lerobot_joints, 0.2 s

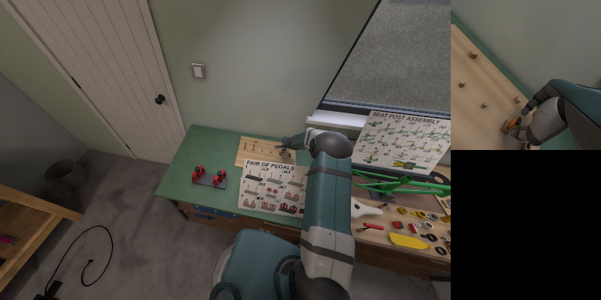R joints -9 61 80 -1 -5, 736 120 68, 5 -4 -100, 97 22 4, 13, tips 16 27 125, 15 66 125, 7 44 74. Torso joints 713. Base. Head 25 52. Camera 8 205 858, 56 26 -79, 42 -91 0
{"j1.pos": -9.0, "j2.pos": 61.3, "j3.pos": 80.1, "j4.pos": -0.6, "j5.pos": -4.7, "grip.pos": 14, "thumb_x.pos": 15.6, "thumb_y.pos": 26.7, "thumb_z.pos": 124.5, "index_x.pos": 15.0, "index_y.pos": 66.3, "index_z.pos": 125.4, "middle_x.pos": 6.6, "middle_y.pos": 43.5, "middle_z.pos": 73.8, "t1.pos": 713.0, "forward.pos": 0.0, "left.pos": 0.0, "turn_left.pos": 0.0, "pan.pos": 25.0, "tilt.pos": 52.0}

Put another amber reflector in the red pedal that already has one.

{"j1.pos": -9.1, "j2.pos": 62.2, "j3.pos": 79.8, "j4.pos": -1.2, "j5.pos": -4.6, "grip.pos": 14, "thumb_x.pos": 15.5, "thumb_y.pos": 26.7, "thumb_z.pos": 124.5, "index_x.pos": 14.9, "index_y.pos": 66.2, "index_z.pos": 125.4, "middle_x.pos": 6.6, "middle_y.pos": 43.6, "middle_z.pos": 73.8, "t1.pos": 713.0, "forward.pos": 0.1, "left.pos": 0.0, "turn_left.pos": 0.0, "pan.pos": 24.9, "tilt.pos": 52.0}
